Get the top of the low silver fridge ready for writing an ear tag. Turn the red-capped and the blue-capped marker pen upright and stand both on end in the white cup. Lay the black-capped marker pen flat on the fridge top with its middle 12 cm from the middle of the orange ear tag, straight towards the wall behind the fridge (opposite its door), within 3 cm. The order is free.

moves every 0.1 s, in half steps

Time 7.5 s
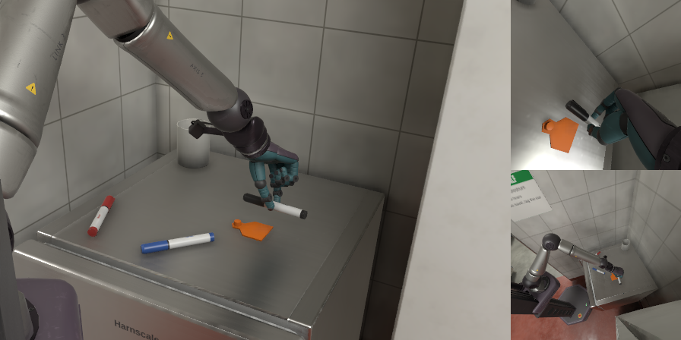C525 R516621484523596486548502588004t515532624i516558625m506544566r491540558l479540553e446512416

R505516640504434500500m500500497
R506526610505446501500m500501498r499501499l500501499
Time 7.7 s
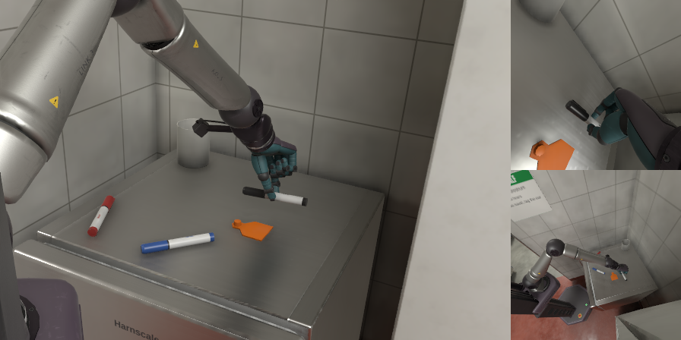C525 R517623495525596490532501595004t515532624i516558625m506544564r491541557l479540552e456515416

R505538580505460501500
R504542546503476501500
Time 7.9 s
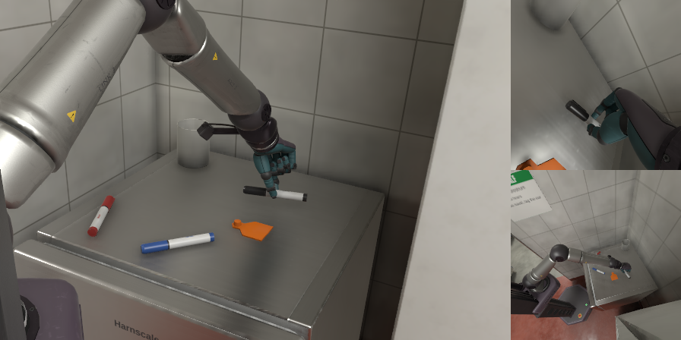C525 R517625500525596493523501597004t515532624i516558625m506545564r490541557l479541552e465520416

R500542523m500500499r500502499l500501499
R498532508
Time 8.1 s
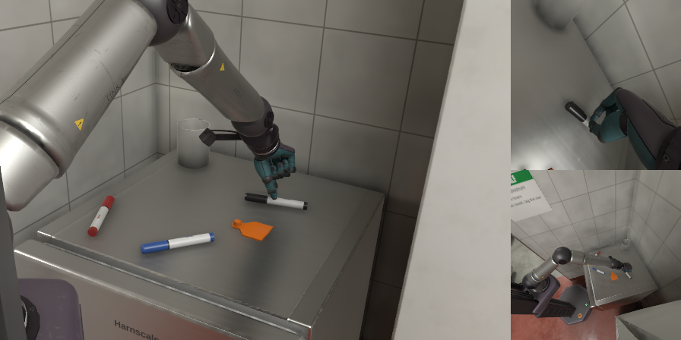C525 R518628503526596494519501598000t516539622i517551623m506545563r490542556l478541551e468523417

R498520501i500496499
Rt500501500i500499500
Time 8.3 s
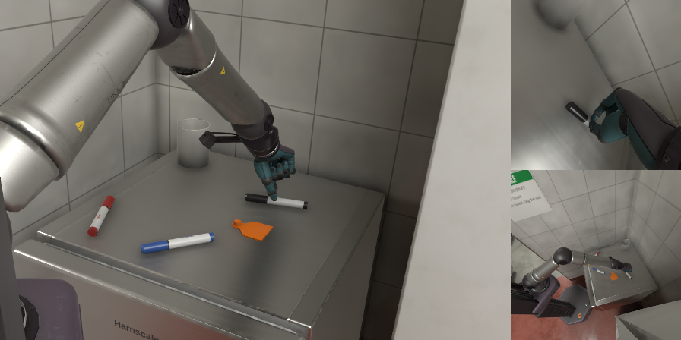C525 R518629504526596495518500598000t515539622i517552624m506545563r490543556l478542551e469524417

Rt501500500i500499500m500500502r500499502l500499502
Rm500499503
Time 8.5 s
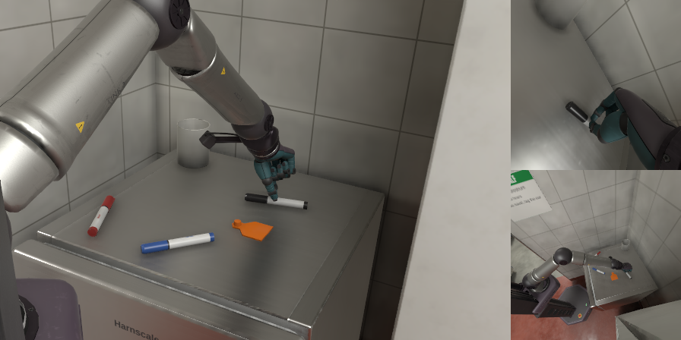C525 R518629504526596496518500598000t514538622i517552624m506545563r490543556l478542551e469525417

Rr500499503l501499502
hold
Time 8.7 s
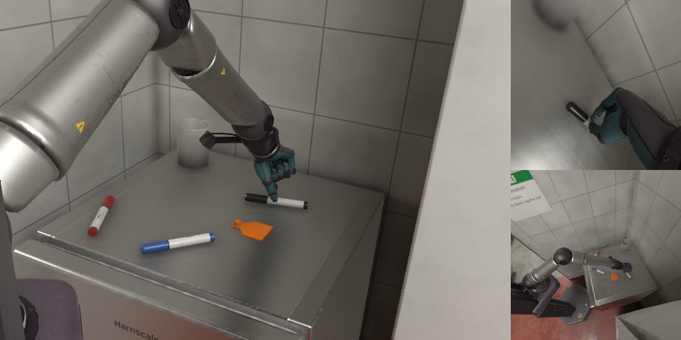C525 R518629504526596496518500598000t514537623i517553624m506544565r490542558l478541553e469525417

hold
R498512492t500501500i500499500
Rt500501500i500499500r500500499l499500500
Rt500498500i500502500
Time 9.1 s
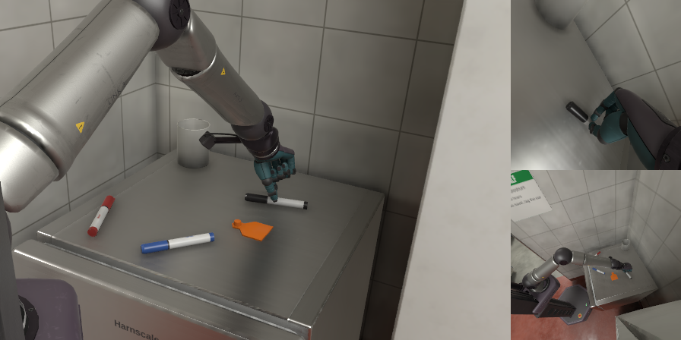C525 R518629504526596496518499598000t514536623i516553624m506544566r490542559l478541553e469525417

R499510494t500496500i499504500
R497502495t501487501i499514500m500500502r500500502l501500501
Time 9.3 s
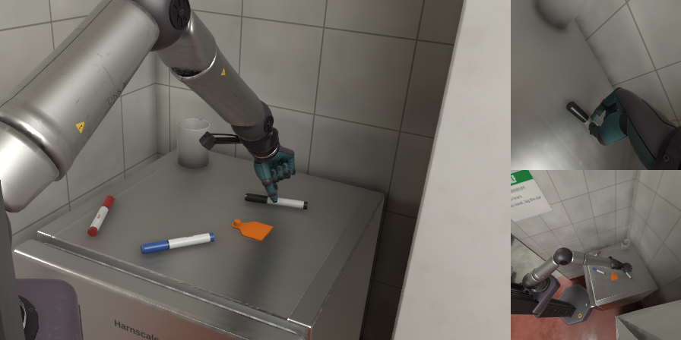C525 R518630504526596496518500598000t514535622i516555624m506544566r490542558l478541553e469525417

R494490494499498503500t502481501i499521500m500501503l501498503
R483472494500490504500t502483501m500500504
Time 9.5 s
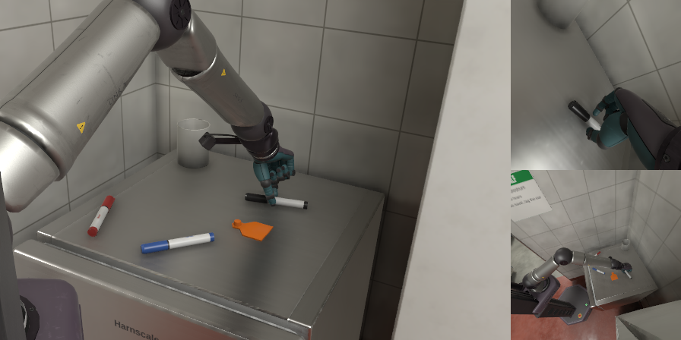C525 R517630504525597495517500598020t515522623i515570624m507544568r490542560l478539555e469525417

R467456491500480507500t500494501i499507501m500501504r500500502l501499503
R441454486500466512500t500501501m500499505
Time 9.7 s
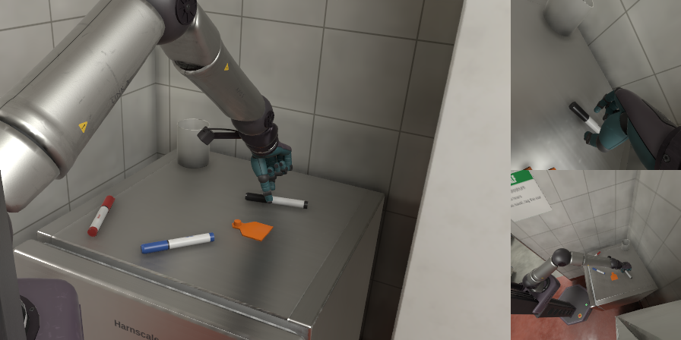C525 R515626503524597496512501599027t515517624i515574625m507544571r490542561l479539556e471522415

R418456483498452517500r500500502l500500502
R397462482498438520500i500499500m500500502r500500502l500500502
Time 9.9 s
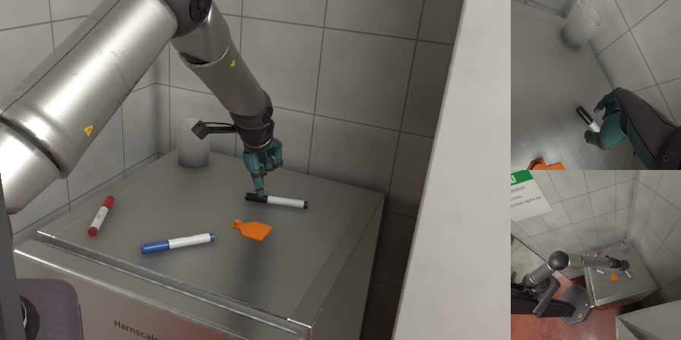C525 R508624502520598498499502600024t515520624i515574625m507543573r490542562l479539557e476519410

R383466482497430523500m500500501
R374470483496424525500r500500502l500500502
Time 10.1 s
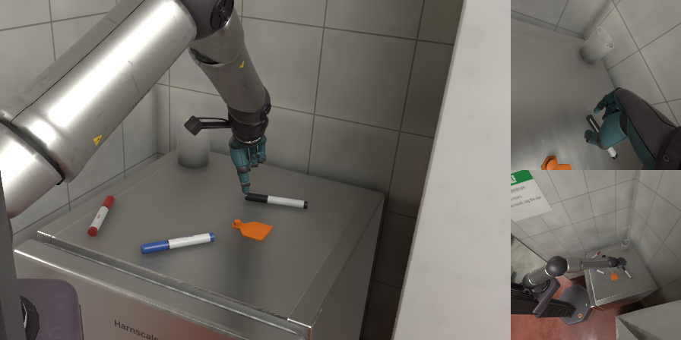C525 R499621501514599500480502598023t515520624i515573625m507544573r490542564l479539559e482518405

R370472483495422526500
R369474482492422526500r500499501
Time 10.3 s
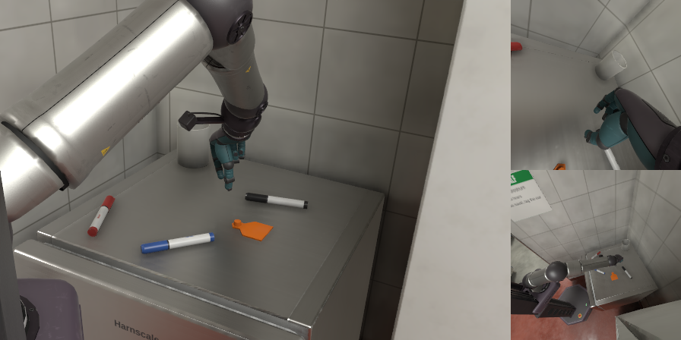C525 R488620500507600501460502591023t515520625i515573625m507543574r490542565l478539560e488520401

R369478482489422525500r500499501
R369484482485422522500e504544530
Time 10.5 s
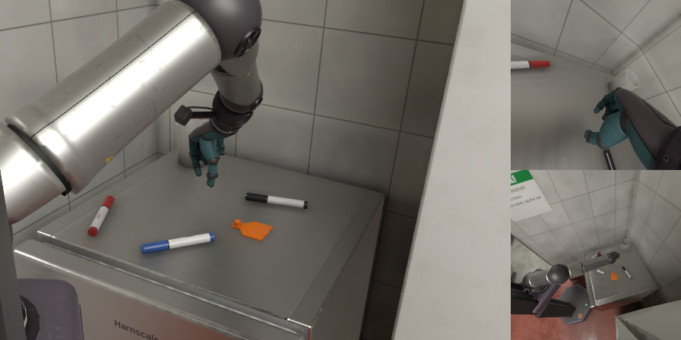C525 R478618498501600499441502581023t515520625i515573625m507543574r490541565l478539560e490523401

R367492483483422522500r500499501
R365502484480420521500
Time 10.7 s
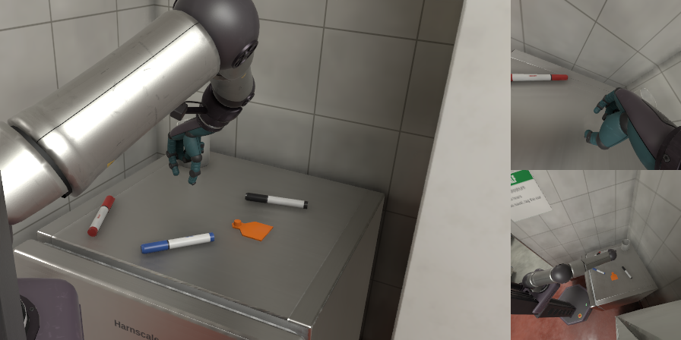C525 R470617497498600495429502571023t515520625i515573625m507543574r490540565l478539560e490526404

R367512483478422518500
R367520483476422514500
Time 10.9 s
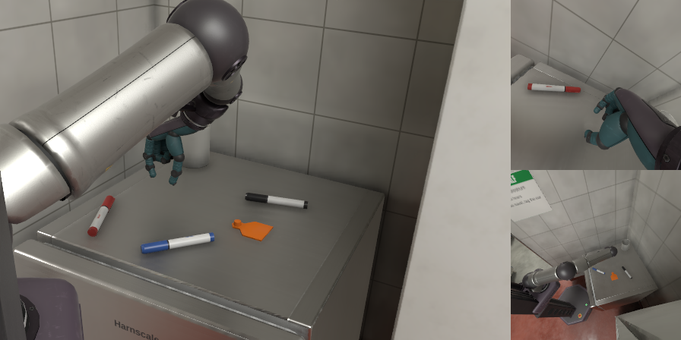C525 R460618496494599489416501554023t515520625i515573625m507543574r490540566l478539560e487531409

R370524483477424511500
R377524484477428509500
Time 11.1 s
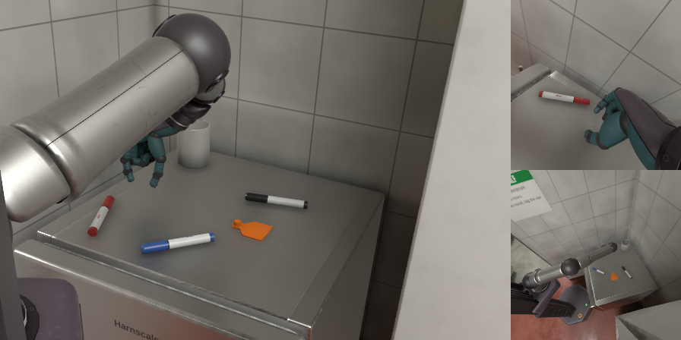C525 R447620495495598479405501530023t515520625i515573625m507543574r490540566l478539560e482537416

R391522485481436507500
R414518488484450505500
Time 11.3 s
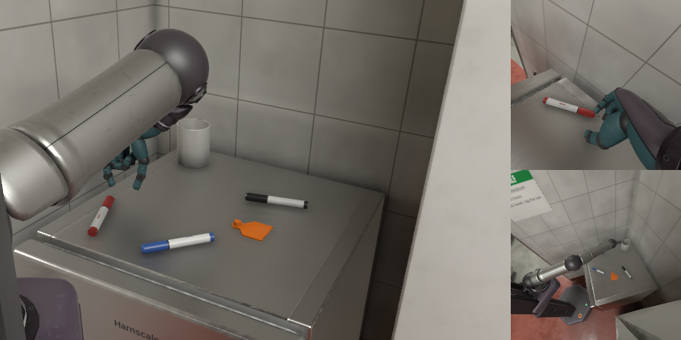C525 R438622493497596473401500513023t515520625i515573625m507543574r490540566l478539560e475544422

R438512490488464503500
R464506493
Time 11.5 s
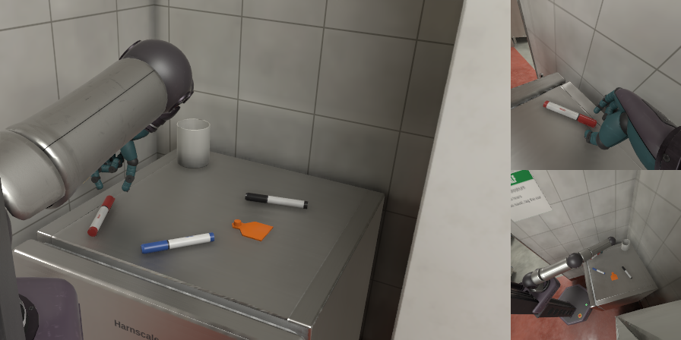C525 R434623493499595470400500503023t515520625i515573625m507543574r490540566l478539560e469548426

hold
R494500497
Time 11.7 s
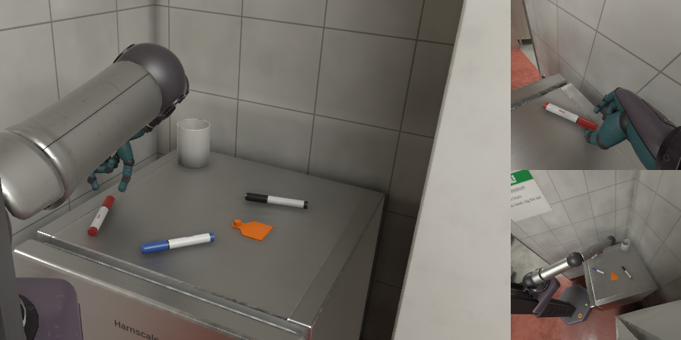C525 R433623493500595469400500501023t515520625i515573625m507543574r490540566l478539560e467550427

hold
hold
hold
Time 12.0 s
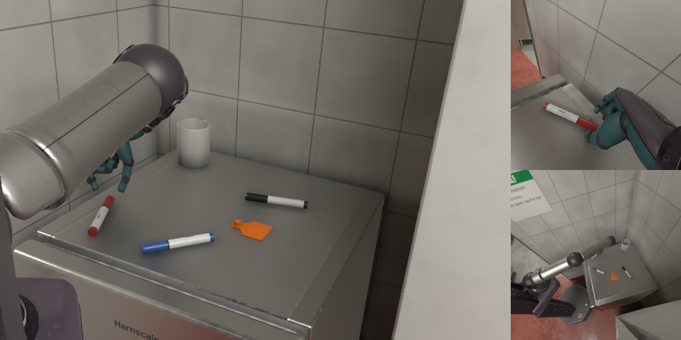C525 R432624492500595469400500501023t515520625i515573625m507543574r490540566l478539560e466550428

R499508498t500501500
R497520499t500505499i501495499r500500499l501500499
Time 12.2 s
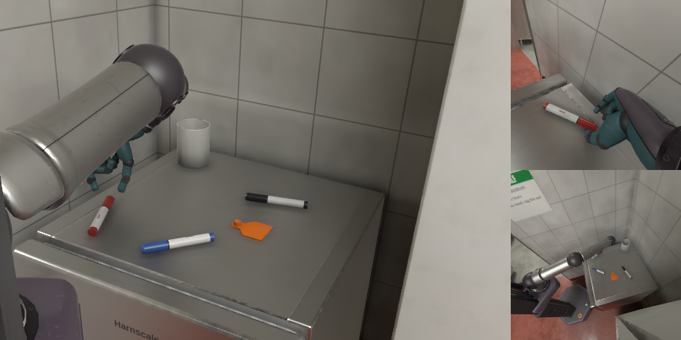C525 R432624492500595469400500501023t515520625i515573625m507543574r490540566l478539560e466550428

R497536499t500503500i500498500r499500500l501500500
R496542500500498500500t500504500i500497500
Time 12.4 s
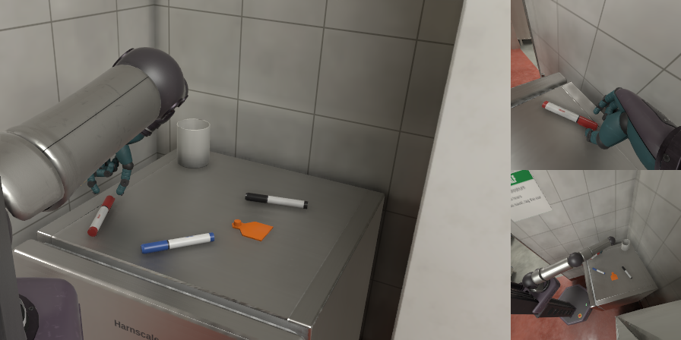C525 R432626493500595469400500501019t515523624i515570625m507543574r490540565l479539559e466552428

R497538499t500499500i500502500r500500501
R496528498t500499500i500500501
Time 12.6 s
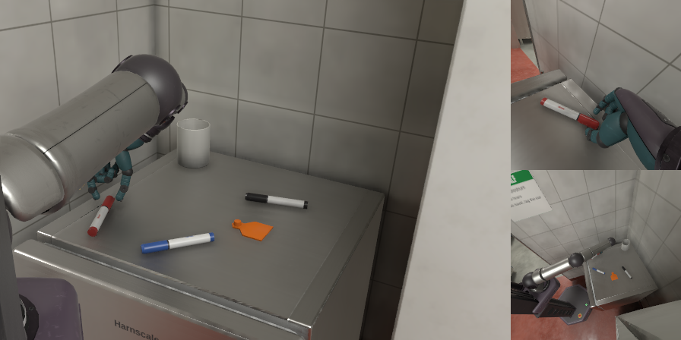C525 R432630493500595469400500500018t515524624i515571625m507543574r490540566l479539560e465554429

hold
Ri500499500
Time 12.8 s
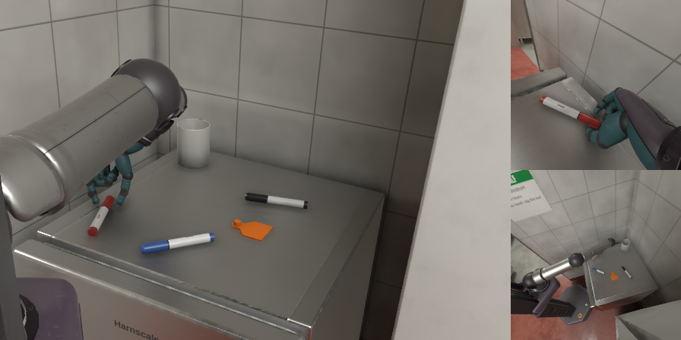C525 R432631493500595469400500500020t515523624i515572626m507543574r490540566l479539560e465555429

hold
hold
hold
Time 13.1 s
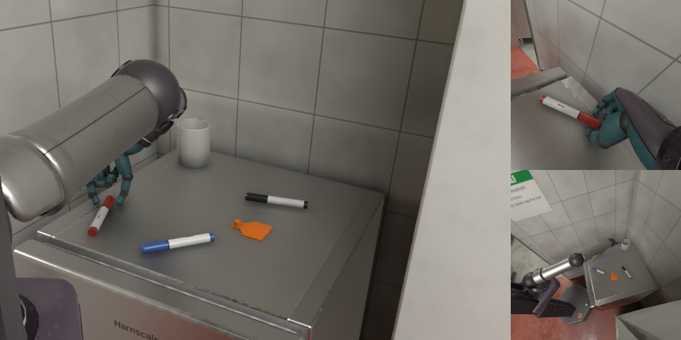C525 R432632493500595469400500500019t515523624i515570625m507543574r490540566l479539560e465556429

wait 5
R498496497t500505500i500496500
R499496494
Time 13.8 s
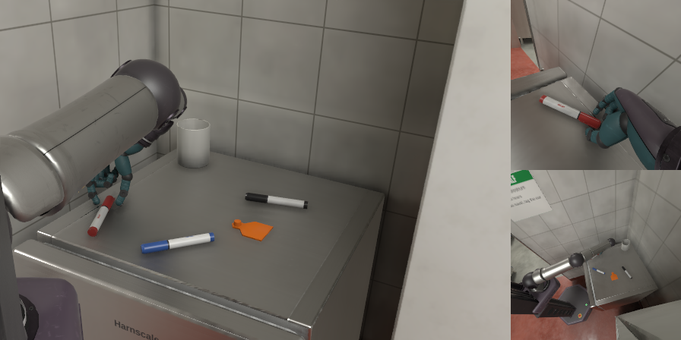C525 R432632493500595469400500500016t515525624i515569625m507543574r490540566l479539560e465556429

Ri500496500
R500498496t500504500i500496500
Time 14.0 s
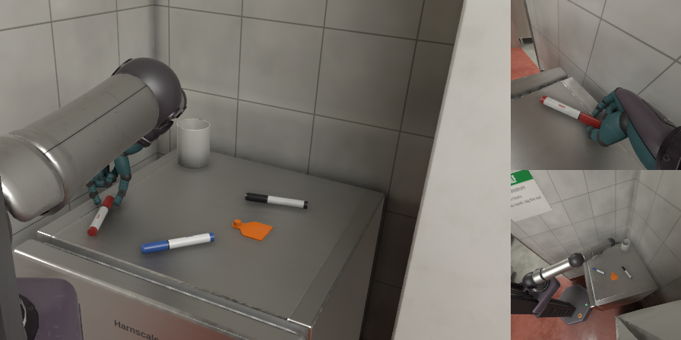C525 R432631492500595469400500500013t515527624i516566625m507543574r490540566l479539560e465555429

Rt500504500i500496500
Ri500496500
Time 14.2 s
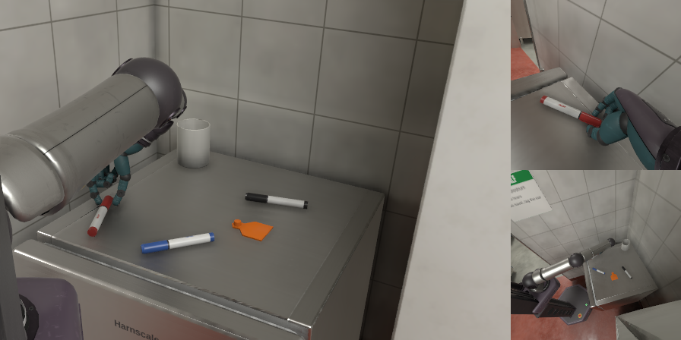C525 R432631492500595469400500500009t516530624i516564625m507543574r490540566l479539560e465555429

Rt500504500i500495500
Rt499500500i500499500
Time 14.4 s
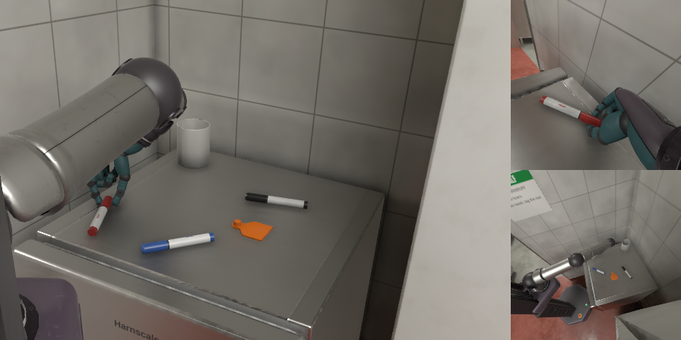C525 R432631492500595469400500500008t515530625i515563626m507543574r490540566l479539560e465555429

R499490498t500504499i500496499r500500499l500500499
R499478498t500509497i501492497m500500497r500500497l500500498
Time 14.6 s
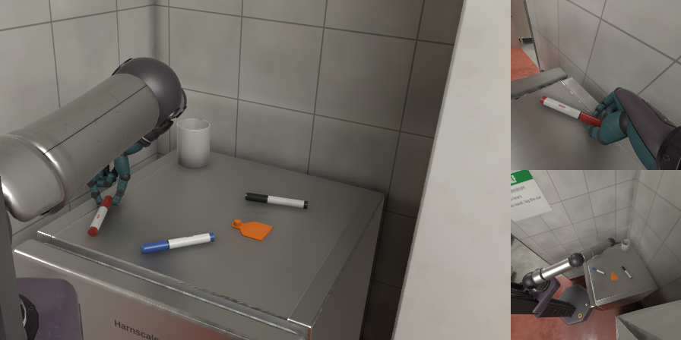C525 R432631492500595469400500500008t515530624i515563626m507543574r490540566l479539559e465555429

R502456503504502500500t501512496i501489496l501500497
R508434509512504500500m500500497r500500497
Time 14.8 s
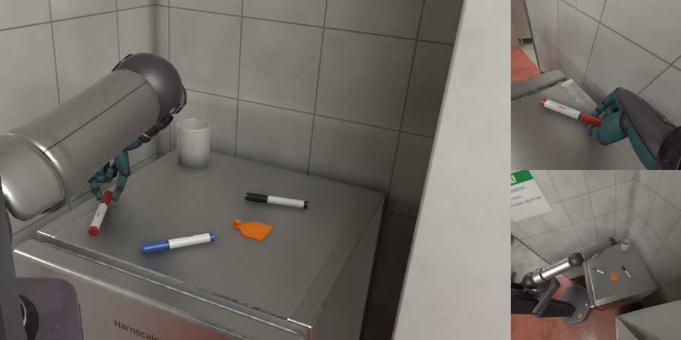C525 R432629493500595469400500500006t515531624i515562625m507544572r490540564l479539558e465553429

R517412525525506499500t501511497i502489497m500500497r500500497l501501497
R526396540538508498500m500500497r500500497
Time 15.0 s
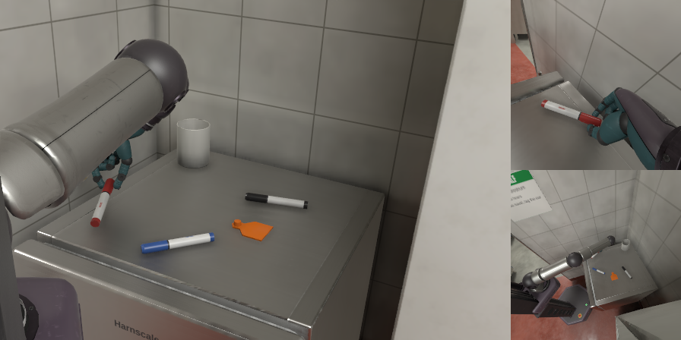C525 R433621495500597476400500502006t515532624i515562625m507544570r490540562l479539556e467548427

R537386559554512497500m500500497r500500497l500500498
R545382573566514494500m500500497r500500497l500500498
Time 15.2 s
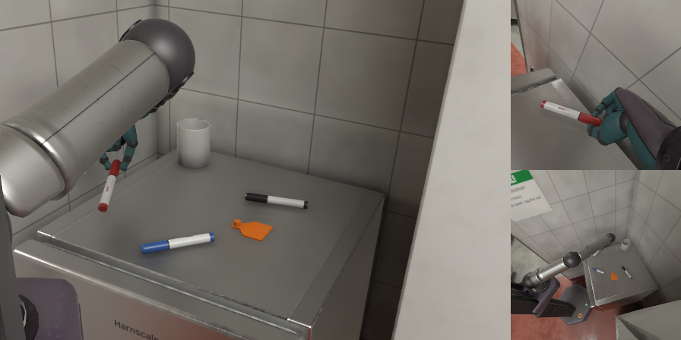C525 R435615499500599486400500504006t515532624i516562625m507544568r490540561l479539555e470541424

R550380582575516493500
R552382585578516491500m500500497r500501498l500501498
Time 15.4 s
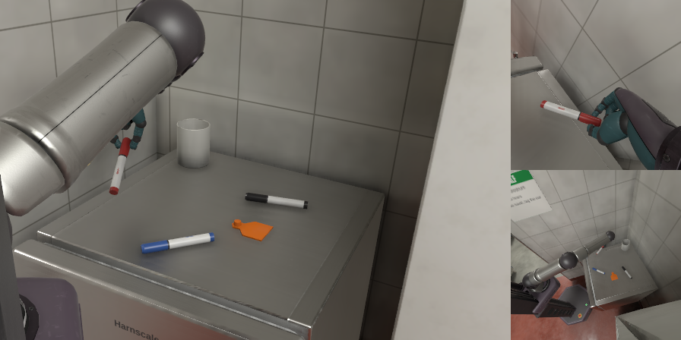C525 R440603508502599511400501510006t515532624i516562625m507544566r490540559l479540553e474533419

R554384589580518490500
R553386592581518488500
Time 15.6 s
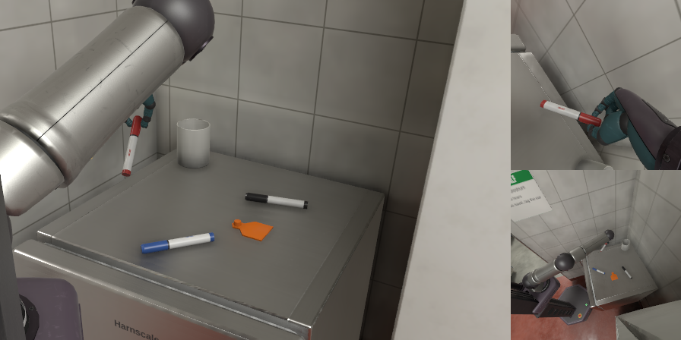C525 R444594516505595532401501515006t515532624i516562625m507544565r491541558l479540552e477527415

R554398596580518486500m500501498r499501498l500501499
R557412601580516483500
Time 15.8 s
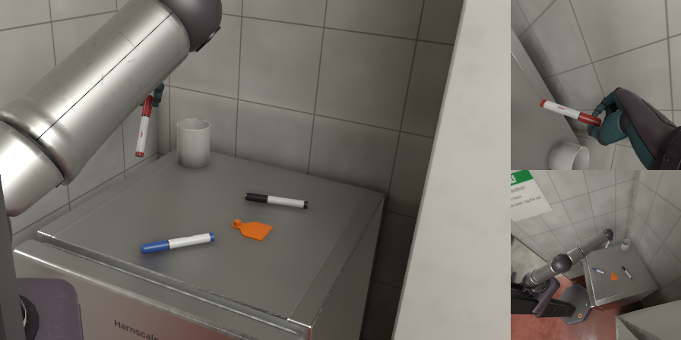C525 R449586525511586551402501520007t515532624i516562625m507544564r490541557l479541552e479523411

R560434611579516481500
R565454620579516481500r500502499l500501499
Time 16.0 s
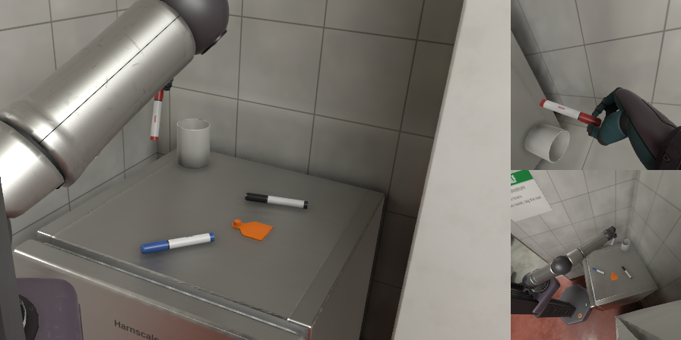C525 R454580535517572567403501524007t515532624i516562625m507545563r490541556l478541552e481524410

R563474616572516481500
R561488608566516482500
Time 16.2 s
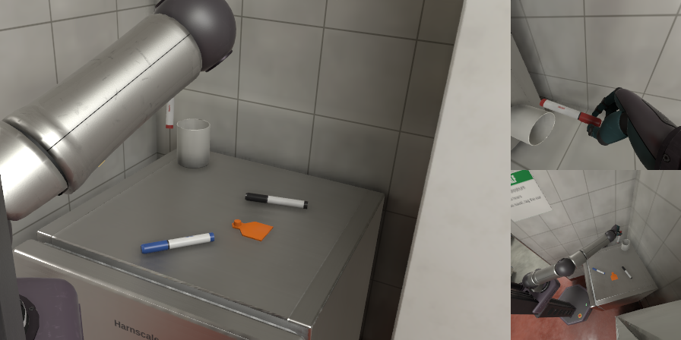C525 R459578545523557579404501528007t515532624i516562625m507545563r490543556l478542551e483529411

R549496585552512486500
R535500560538510490500
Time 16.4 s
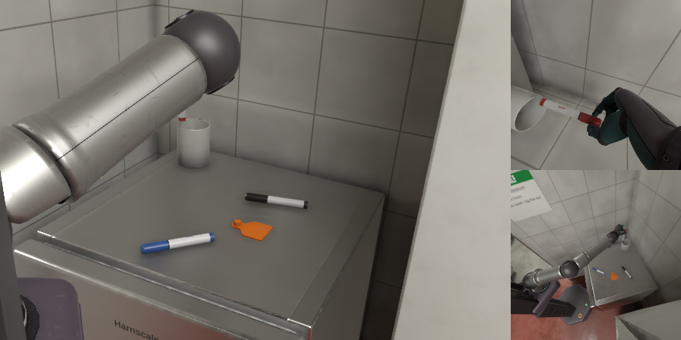C525 R463577552528544585405500531007t515532624i516562625m507545563r490543556l478542551e485536413

R520500535
R509500516
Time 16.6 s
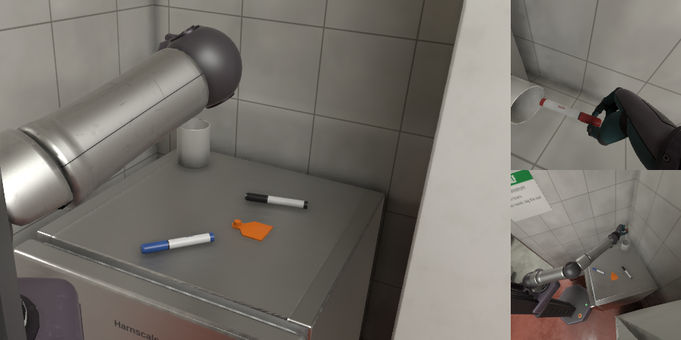C525 R465577555530539587405500533007t515532624i516562625m507545563r490543556l478542551e486541415

hold
R500500500502500499500
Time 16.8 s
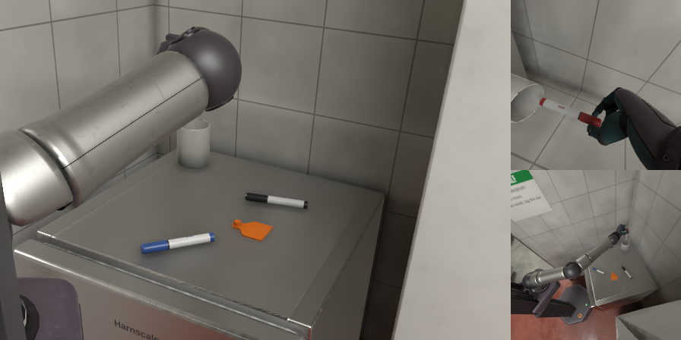C525 R465577555530538587406500533007t515532624i516562625m507545563r490543556l478542551e486542415

R499500498502500499500
hold
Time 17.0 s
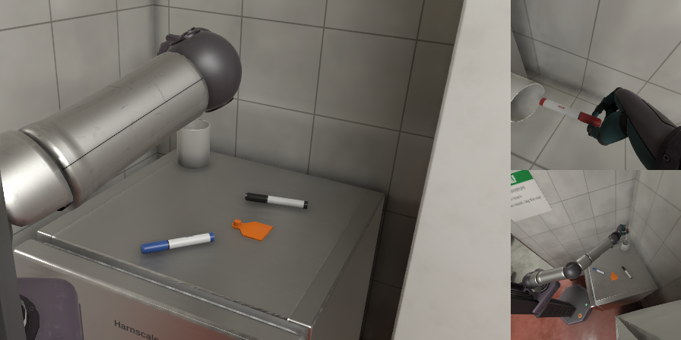C525 R465577555530538587406500533007t515532624i516562625m507545563r490543556l478542551e486542415

R498498497
R498498497
R498510497
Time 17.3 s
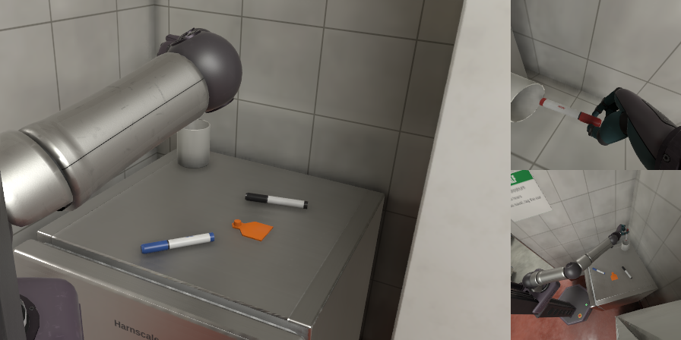C525 R465577555530538588406500533007t515532624i516562625m507545563r490543556l478542551e486543415

R498526497501500502500
R501554497
